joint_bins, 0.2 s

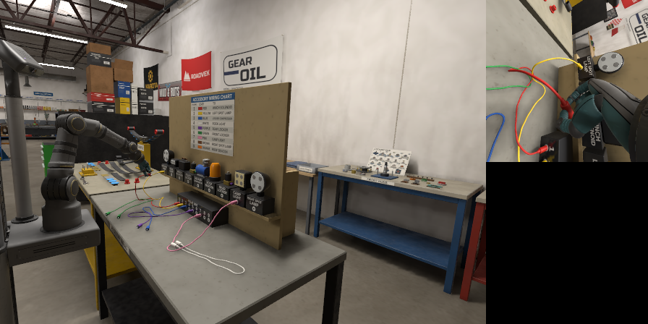R joints -59 11 -31 109 -1 18 -24, 494 231 1061, 30 -23 -92, 67 74 3, 3, tips 14 27 90, 15 49 91, 5 37 53. Torso joints 581. Base. Camera -20 -1224 1383, 63 76 -15, 77 -64 4

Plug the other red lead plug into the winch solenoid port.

189 134 171 118 211 151 8 0 128 128 128 128 128 128 128 128 128 128 128 128 128
